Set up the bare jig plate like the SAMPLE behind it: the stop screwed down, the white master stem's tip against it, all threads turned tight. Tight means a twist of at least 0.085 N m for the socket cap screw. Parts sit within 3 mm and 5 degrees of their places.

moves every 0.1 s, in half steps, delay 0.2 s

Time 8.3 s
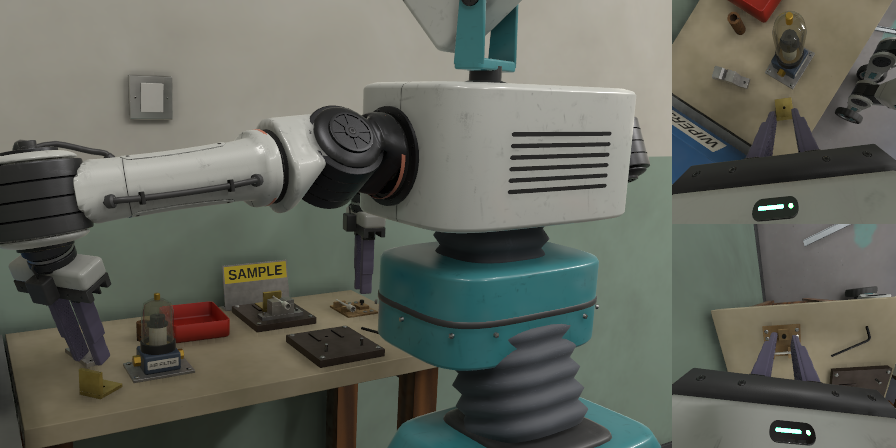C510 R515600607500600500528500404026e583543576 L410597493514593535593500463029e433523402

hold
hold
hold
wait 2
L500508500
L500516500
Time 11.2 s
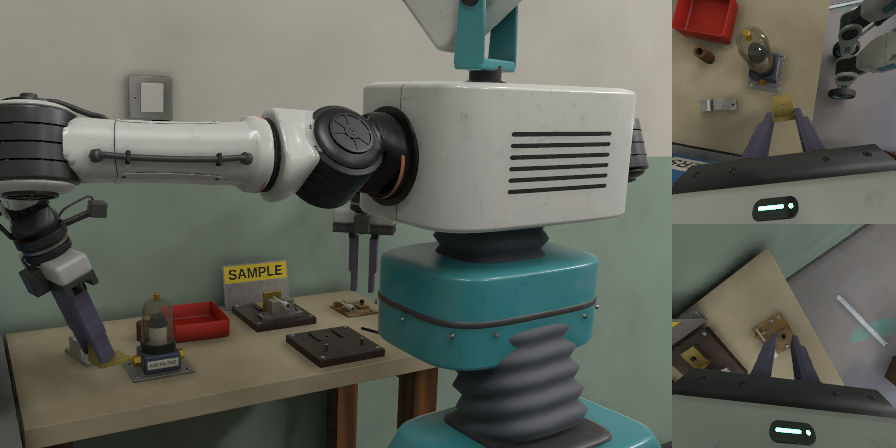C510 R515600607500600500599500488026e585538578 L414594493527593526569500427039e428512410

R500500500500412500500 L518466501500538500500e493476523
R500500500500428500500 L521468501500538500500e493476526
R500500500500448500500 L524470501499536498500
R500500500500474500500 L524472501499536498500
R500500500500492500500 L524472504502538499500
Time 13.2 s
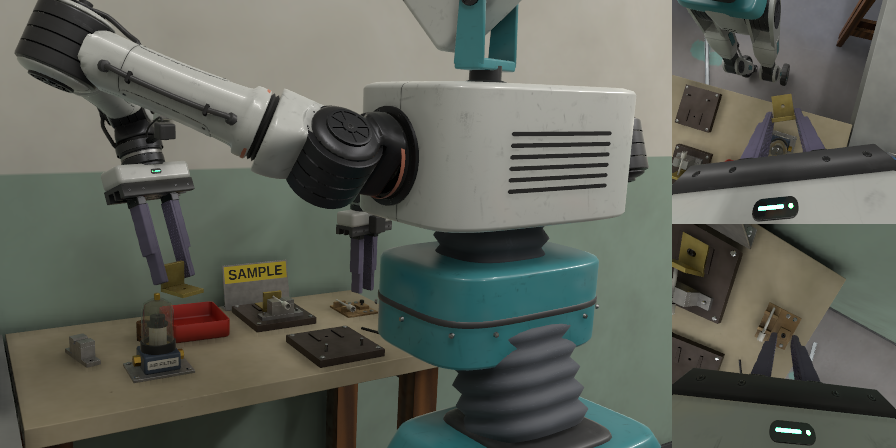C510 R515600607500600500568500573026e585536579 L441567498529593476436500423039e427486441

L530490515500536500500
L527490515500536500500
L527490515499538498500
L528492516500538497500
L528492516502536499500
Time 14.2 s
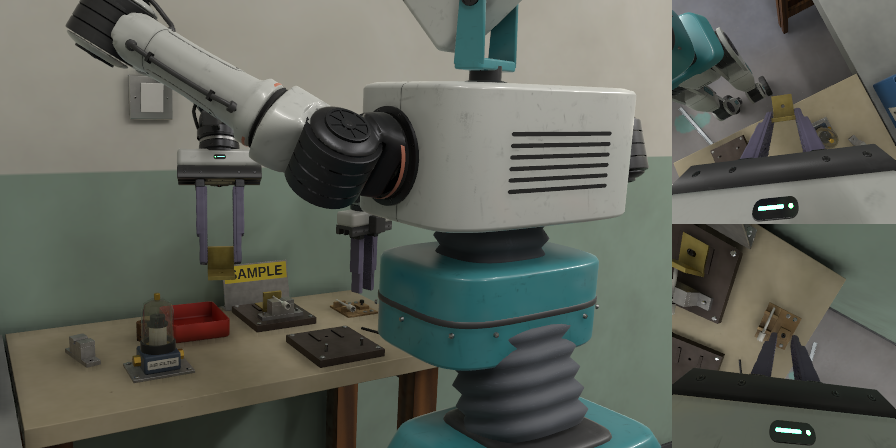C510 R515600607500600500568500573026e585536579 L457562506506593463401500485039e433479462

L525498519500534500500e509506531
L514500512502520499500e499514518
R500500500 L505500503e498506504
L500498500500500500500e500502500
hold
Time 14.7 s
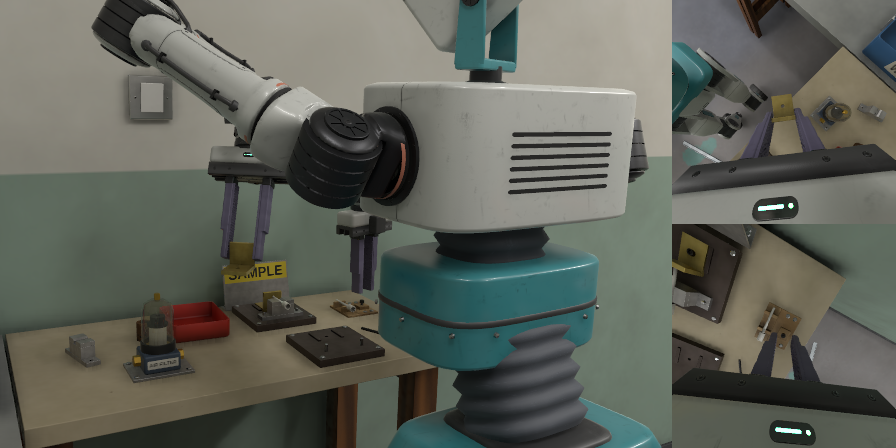C510 R515600607500600500568500573026e585536579 L464562511494593463401500516039e436478471

hold
L512500509500516500500e492526516
L524502517500532500500e483560534
L521502517500532500500e483568534
L509500508e492538516
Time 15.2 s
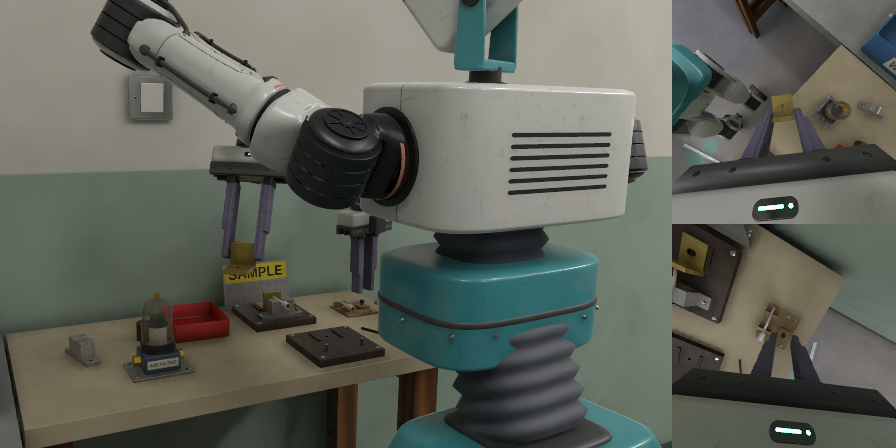C510 R515600607500600500568500573026e585536579 L465562511492593464402500521039e435481472

hold
L500498500500500500500
hold
hold
L500504500500506500500
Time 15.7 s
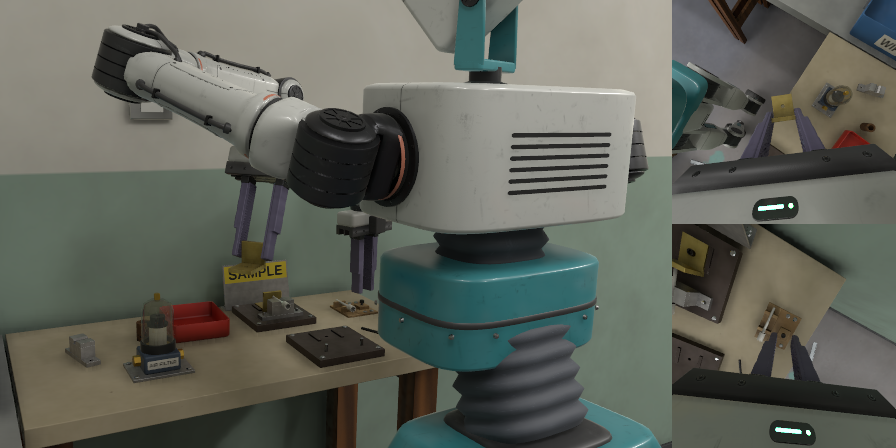C510 R515600607500600500568500573026e585536579 L467562514487593465406500535039e433490476

L500504500502508499500
hold
hold
L503502500500508500500
L503504500
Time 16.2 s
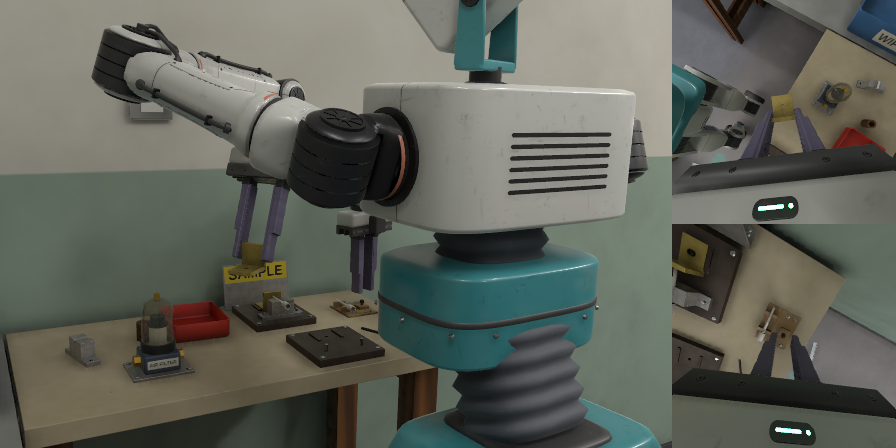C510 R515600607500600500568500573026e585536579 L467563514486593466408500538039e433490476

hold
hold
hold
L501502502502508499500
hold
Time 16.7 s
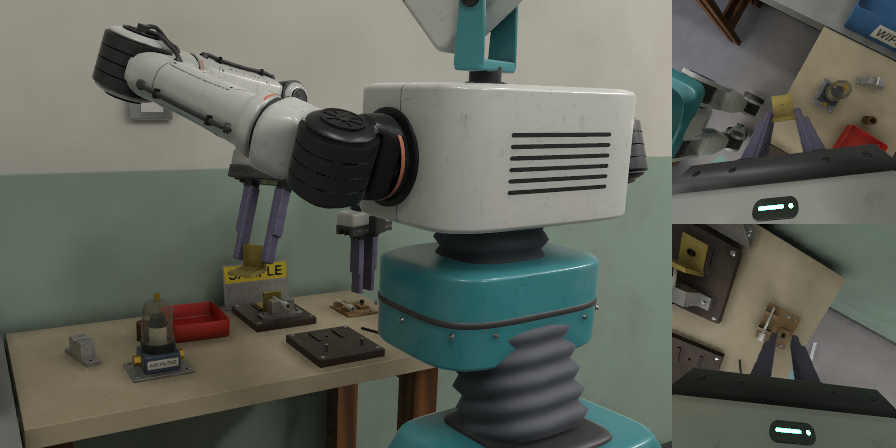C510 R515601607500600500568500573026e585536579 L468563514485593467409500541039e433490476

L500502500
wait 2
L500498500
hold
L500500500500502500500
L500502500500504500500
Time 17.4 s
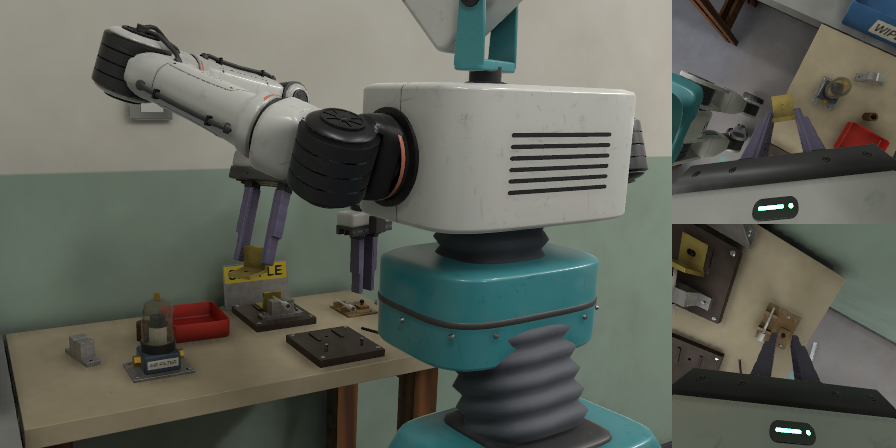C510 R515601607500600500568500573026e585536579 L468564514484594468410500545039e433490476

L500502500500504500500
hold
hold
L498502504500508500500
L497504505
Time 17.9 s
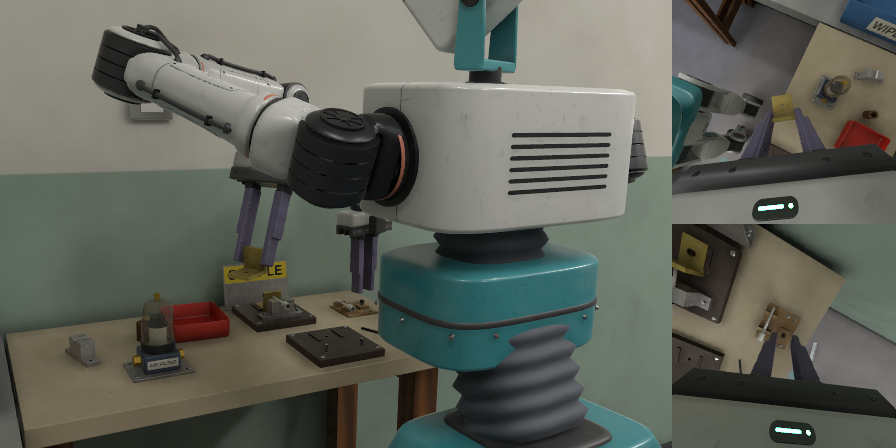C510 R515601607500600500568500573026e585536579 L468564514484594469412500547039e433490476

L498502501500504500500
hold
hold
hold
R500506500 L500500500500500500516
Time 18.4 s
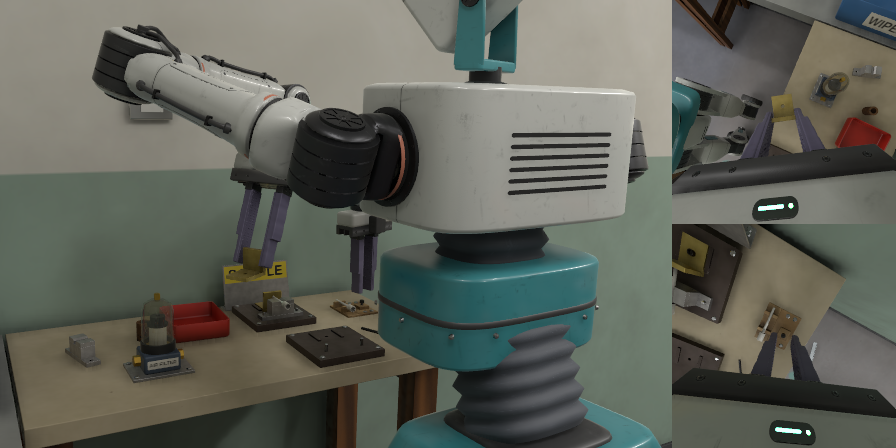C510 R515600607500600500568500573026e585536579 L467565514482594470414500550039e433490476

R499514498
R499522498
R499526498 L500498500
R500522500
R500514500
hold
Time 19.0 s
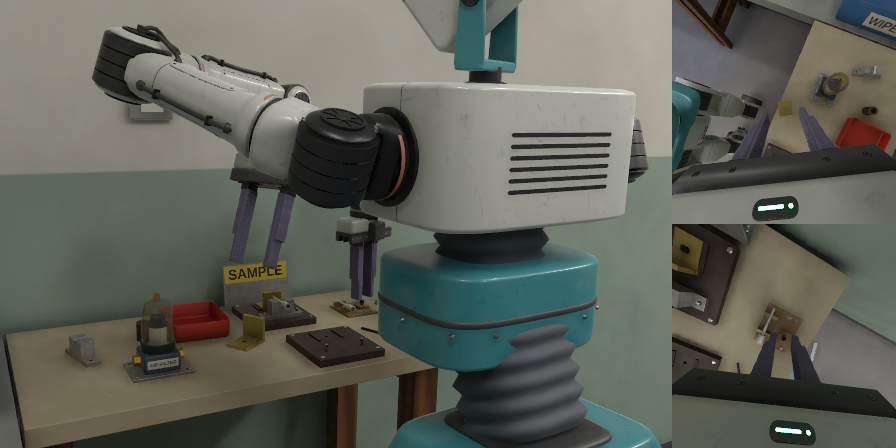C510 R515605607500600500568500573026e585538578 L467565514482594470414500550055e433490476

hold
R500500500500500500474
hold
hold
hold
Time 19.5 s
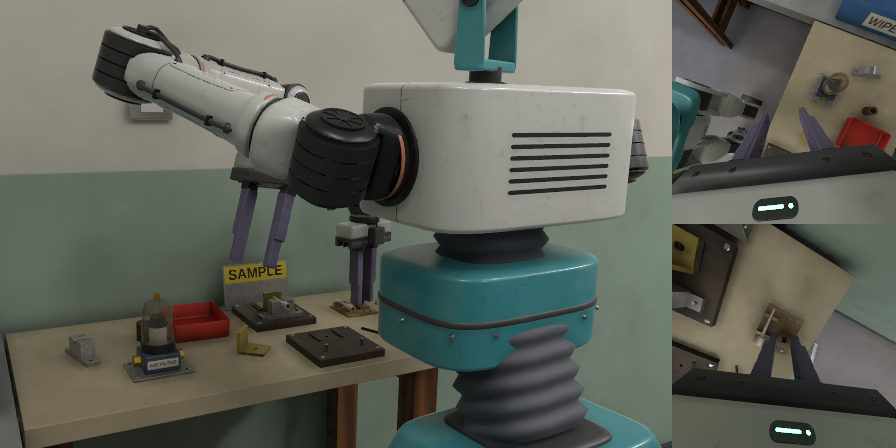C510 R515607607500600500568500573026e585539578 L467565514482594470414500550055e433490476

hold
hold
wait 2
R500488500 L500488500
R500478500 L498474501
R499472493500502500500 L496460501500504500500
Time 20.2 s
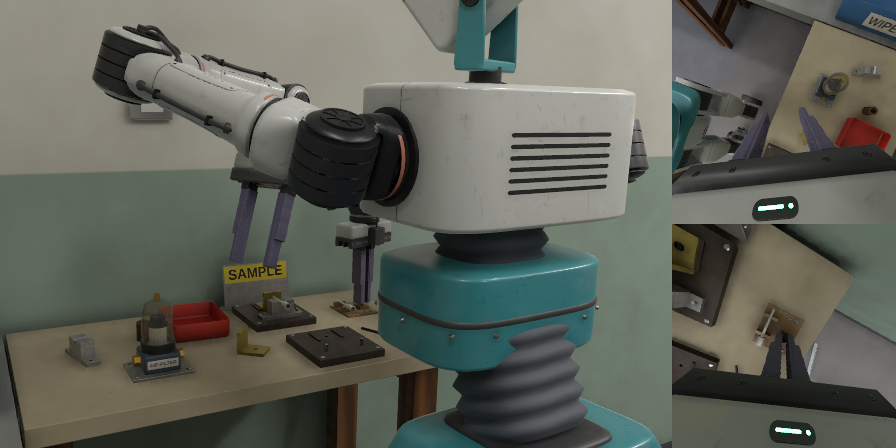C510 R515607607500600500568500573009e585539578 L467565514482594470414500550055e433490476

R495470484499506498500 L490454500500512500500e506470488
R487472462499508498500 L476460501500518500500e506466482
R480474439500510500500 L458474505500524500517e504470476
R476480422500514500500 L438488508500530503500e502474470
R472484410499516498500 L425498511500534503500e500474467
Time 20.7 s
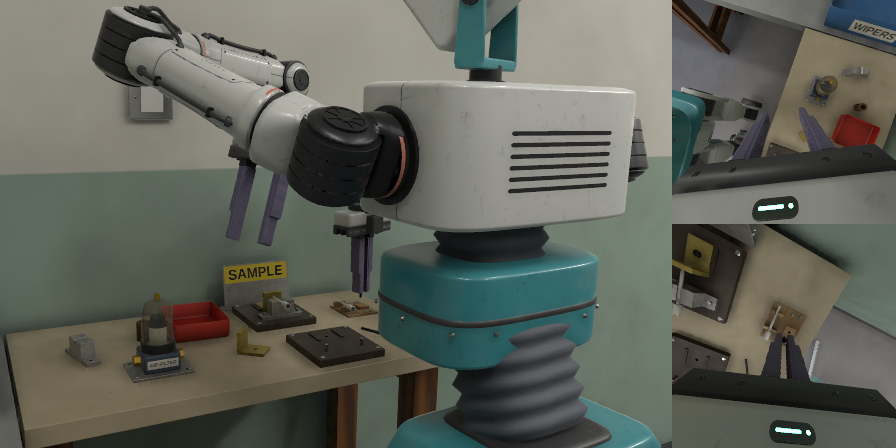C510 R514599602500600500571500571009e585536579 L464555515480594471418500557055e435484473

R469490402499516498500 L420508512498536501500e495484468
R469494402500516500500 L422514511500538500500
R470500404498516501500 L422518511501538502500
R468504405497516500500 L422522511500538503500
R471510411499516498500e462506484 L425526511500538503500e489508473
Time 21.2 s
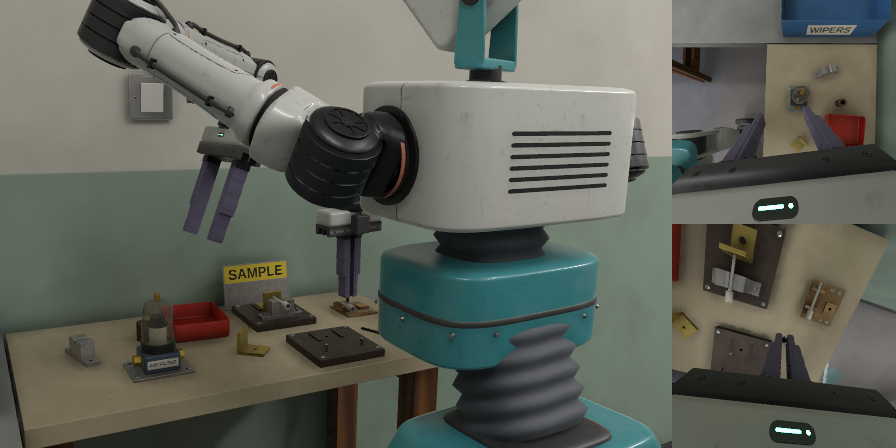C510 R506595578500600501580499560009e580539577 L445555518471593479441500580072e433480464

R475514423500514500500e467502488 L426526513500536503500e489506470
R482518445498510501500 L429526513500536503500e486516470
R490520465498508501500 L429530513501538502500
R495518484 L429532513501538502500
R498514494 L429534510500538503500e492510473
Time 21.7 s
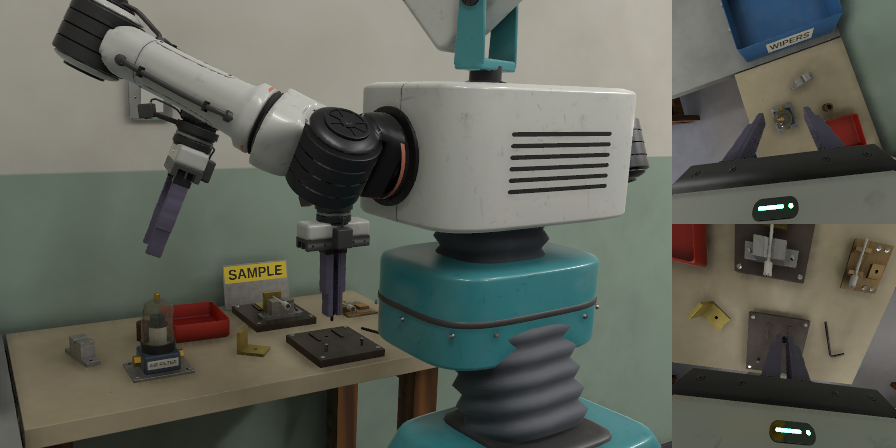C510 R499598556500600500588499548009e571541572 L424562521464593490472500596072e429484457

R500510500 L432536511500538503500e495502478
L436536512501536502500e496504482
R500502500 L442538510501534502500e496508485
L453536509500530503500e495510491
L471530505501520502500e498506497
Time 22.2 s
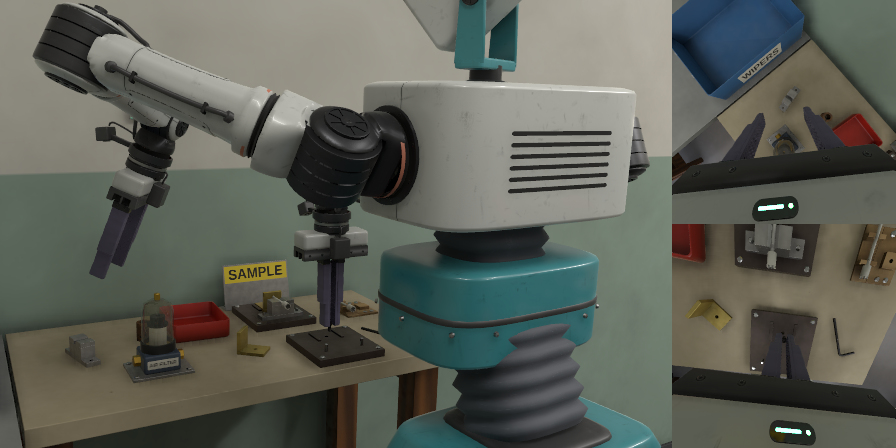C510 R498602553500600500589500547009e571543571 L404572524462593503508500600072e427487450

L487522503501512502500e500500497
L496508501e501498502
L500502500500502500500
L500500500
hold
